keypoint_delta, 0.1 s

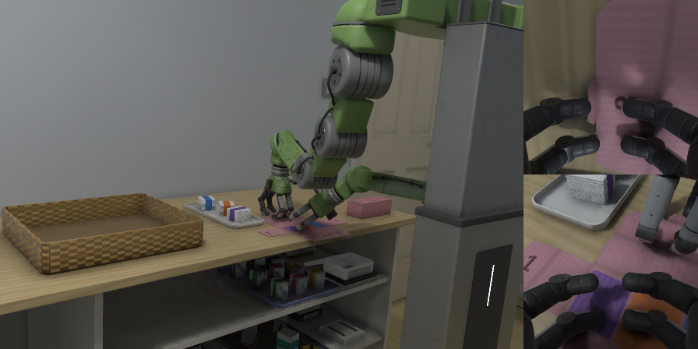R 129 425 1529, -69 66 29, 39 0 92, 18, tips 18 -17 131, 18 17 131, -18 18 130, -18 -17 130. L 70 438 1642, -5 99 9, 63 10 -77, 25, tips 18 17 131, 18 -24 130, -18 -17 130, -18 17 131. Base. Camera 1242, 1 18 98, 100 -6 0

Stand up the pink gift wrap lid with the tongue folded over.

R501518499500501495503501503t500500499i500500500m500503505r500491507 L500512500497497497516504476t500500500i500515497m500500500r500500500 B500500500
